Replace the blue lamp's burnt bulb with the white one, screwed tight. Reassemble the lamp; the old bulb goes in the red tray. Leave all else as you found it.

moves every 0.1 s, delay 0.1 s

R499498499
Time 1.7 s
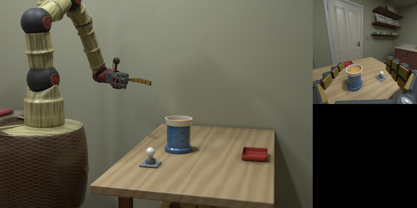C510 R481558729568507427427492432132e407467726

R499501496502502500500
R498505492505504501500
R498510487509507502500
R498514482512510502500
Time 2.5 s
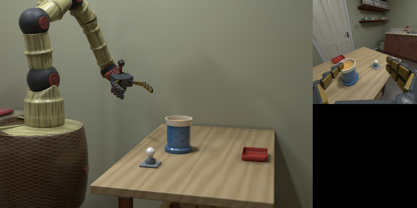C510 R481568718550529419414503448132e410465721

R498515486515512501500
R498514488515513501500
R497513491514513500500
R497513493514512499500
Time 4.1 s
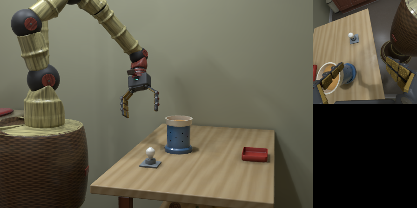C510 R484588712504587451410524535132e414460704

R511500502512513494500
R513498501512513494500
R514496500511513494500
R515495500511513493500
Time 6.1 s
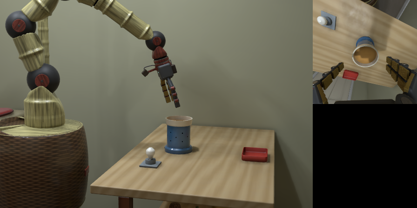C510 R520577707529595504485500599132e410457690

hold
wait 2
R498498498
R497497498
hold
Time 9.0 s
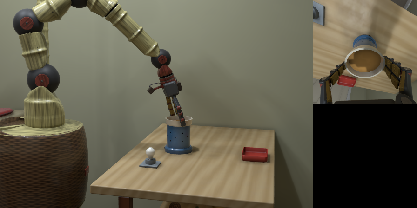C510 R526595709530595505484500599114e424464692

R499483499
R498478499
R499479499
R499486499
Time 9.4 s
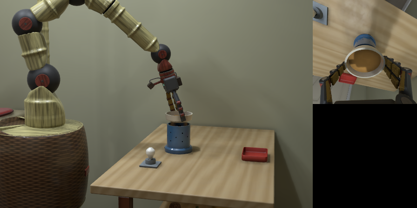C510 R526589709530595505484500599113e421462692

hold
hold
hold
hold
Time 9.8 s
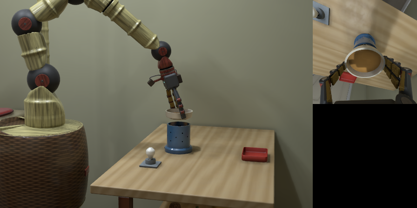C510 R526587709529595505484500599113e420461692

hold
R498497499
hold
R498496500
hold
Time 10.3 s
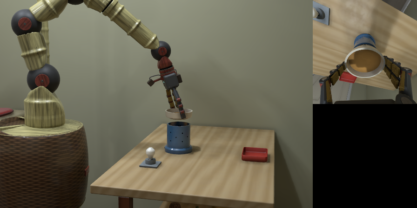C510 R526587709530595505484500599113e420461692

R499497499
hold
hold
R497498504500499500500
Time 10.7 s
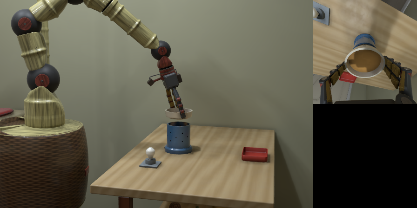C510 R526586709530595505484500599113e419461692

R494498511500497500500
R491498523500495500500
R488498533500493500500
R485499541501491500500
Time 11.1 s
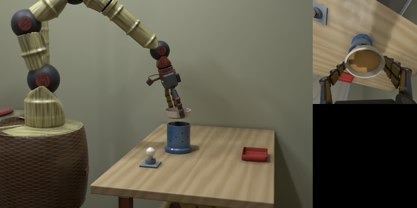C510 R524587714529595506480500598113e419461693

R483499545501490500500
R482500547501489500500
R483502547501489500500
R485512543501490500500
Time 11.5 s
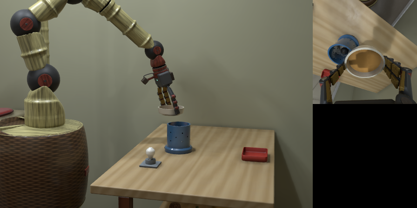C510 R517587733529595509466501594113e417460697

R487524536501492500500
R491537521501495500500
R495546508
R498548501502499500500
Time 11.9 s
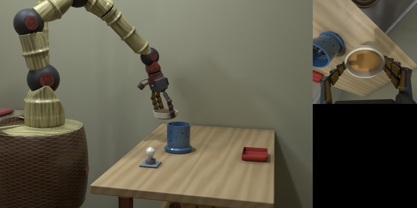C510 R512597749527595512456501590113e421464704

R498544499
R499534498
R498525498
R498516498
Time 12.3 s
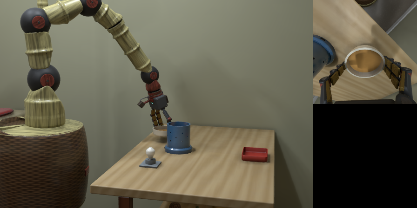C510 R512617750527595514455500589113e430473708

R498510498500500500500
R499504498
hold
R499499499
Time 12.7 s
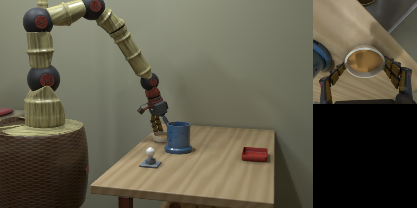C510 R512622749527595514455500589113e433476710

hold
R499498499
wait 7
R499497499500500500518
R499498499
hold
hold
hold
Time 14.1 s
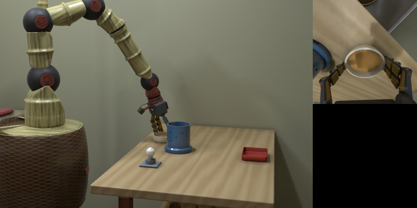C510 R512622749527595514455500589114e433476710

hold
hold
hold
hold
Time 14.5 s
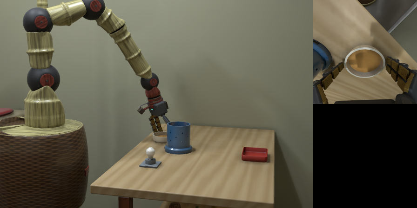C510 R512622749527595514455500589132e433476710

hold
R498493499500501500500
R498487499500502500500
R498474499500503499500
R497463498500504499500
R496454496500505500500
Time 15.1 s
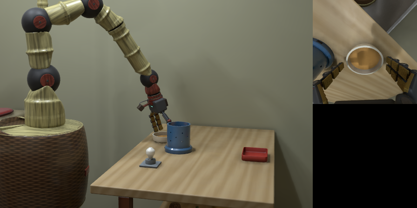C510 R512619749527595513457500590132e430473708

R497450492500506500492
R500453482500508500500
R504459471500508500500
R507472460500508500500
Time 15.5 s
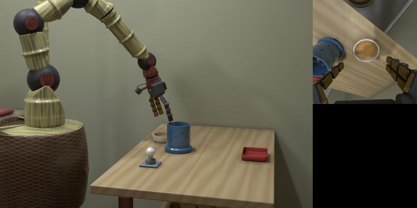C510 R511597745530595511466500594132e419463702

R510484452500508500500
R511492448499507500500
R511494449499506500500
R509496453499506500500
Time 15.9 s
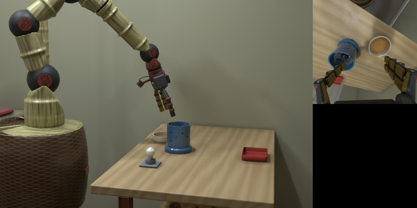C510 R515589727531595508476499597124e415459695

R508497459499506500500
R505497469
R503498480499502499500
R501498490499502499500
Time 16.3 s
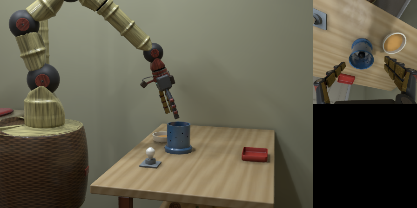C510 R519588710531595506483499599124e415459691

hold
hold
hold
hold
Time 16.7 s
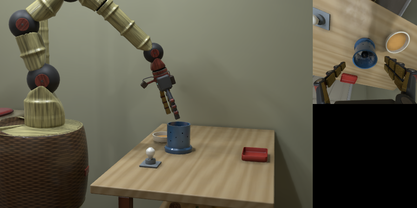C510 R520588708532595505485500599124e415459691

hold
R499499499
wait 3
R501504499
R503510500
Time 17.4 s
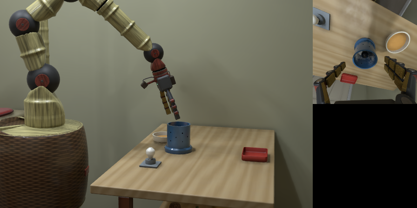C510 R520588708532595505485500599124e415459691

R506519500
R508525500
R508527500
R507524501
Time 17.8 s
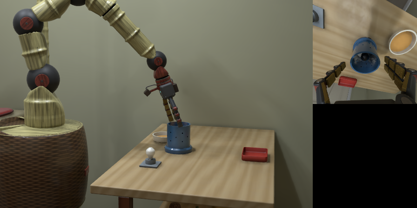C510 R523598708531595505485500599124e422462692

R505518500
R503512500500500500470
R501505499
R500501499
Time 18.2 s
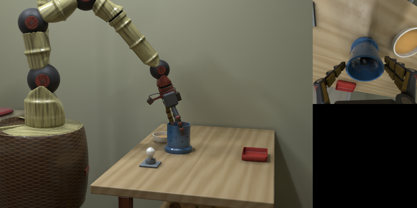C510 R526606709531595504485500599124e429467693

R499499499
hold
hold
hold
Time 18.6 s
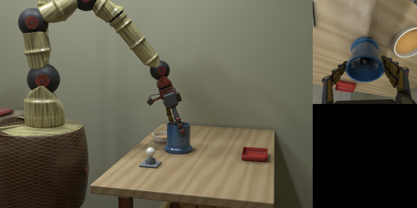C510 R526606709531595505485500599108e430467694

hold
hold
R499493499500500499492e497502499
R499486499e494498499
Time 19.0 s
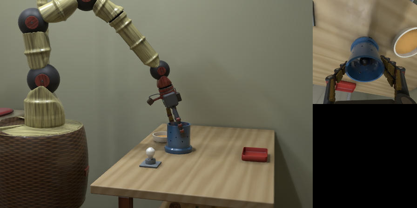C510 R526606709531595504485500599099e430467694

R499472499e489491498
R499460499e485487497
R498457499e484488497
R499459499
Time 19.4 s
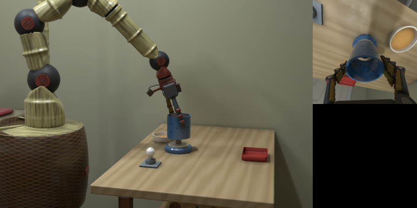C510 R526596709532595505485500599099e424463693

R500468500
R500480499
R499491499
hold
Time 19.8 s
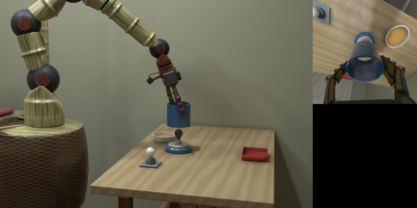C510 R526583709532595504485500599099e418459692

hold
R499497499
R499497500
R502497504501499500500
R506498511500498500500
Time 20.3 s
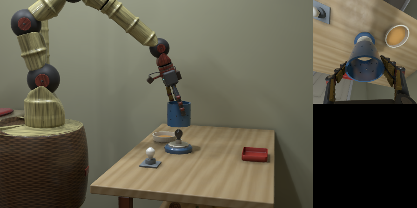C510 R526583709532595505485500599099e418459692

R513498521500496500500
R518499531500495500500
R523499539501494500500
R525499543501493500500
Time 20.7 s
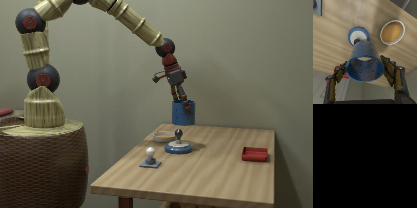C510 R533584720531595506479501598099e424461695

R526499545501493499500
R524503543501493499500
R521515537501494499500
R516530528501495499500
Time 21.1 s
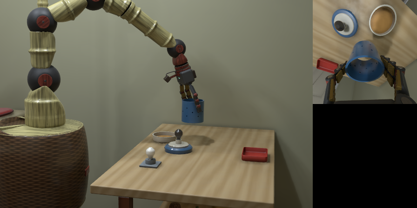C510 R544586740530595509469500595099e436466703

R508541514
R501543504
R498536499
R497526498
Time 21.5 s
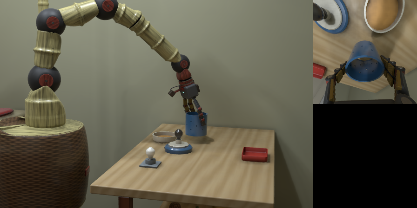C510 R548604746530595511466500594099e446475708

R498516498
R498511498
R499504498
hold
